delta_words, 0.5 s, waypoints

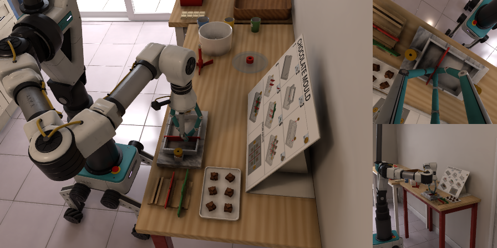R -66 805 683, -1 100 -3, 14 3 99, 0, tips 0 -8 199, 4 4 199, -5 4 198. Base. Camera 847, -6 74 67, 100 8 0

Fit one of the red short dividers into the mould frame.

R up 3 near 1 tipaway 0 open 4t500512495i486489493m512491494 B500500500
